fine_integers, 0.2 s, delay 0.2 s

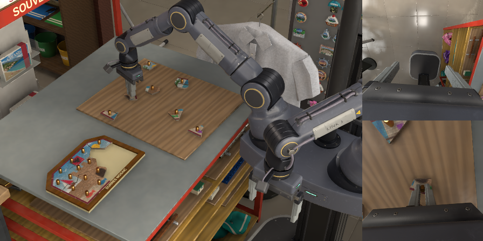R 103 -745 30, 0 -1 -100, -20 -98 1, 11. L 441 66 236, 0 0 -100, 0 -100 0, 110. Base. Camera 1308 476 1281, -60 -49 -63, -62 78 -1
10339,-74497,3043,31168,-3227,-40,1055,44073,6554,23589,-31402,1,30,11000,0,0,0

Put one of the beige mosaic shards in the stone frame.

11788,-73570,6917,31142,-3705,5,50,44060,6539,23596,-31412,1,15,11000,-3,1,2
